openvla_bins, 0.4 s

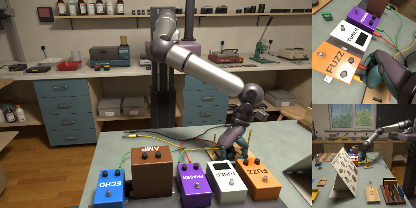R 274 203 673, 35 92 16, -94 35 5, 0, tips 16 36 105, 18 57 108, 7 45 63, -10 43 56, -22 42 51. Base. Camera 499, -1 -91 -41

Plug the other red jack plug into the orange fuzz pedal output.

128 128 127 128 128 128 0 126 120 135 126 136 136 128 128 128 128 128 128 128 128 128 128 128 128
